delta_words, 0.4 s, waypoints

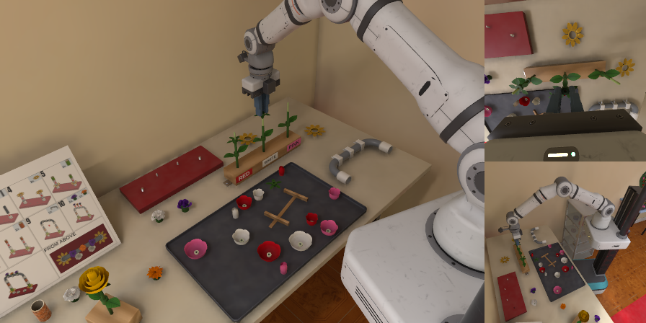R 23 633 1015, 0 100 1, 76 -1 65, 15. Base. Camera 1553, -4 63 77, 100 6 0

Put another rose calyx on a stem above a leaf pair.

R right 1 down 12 close 3 B500500500
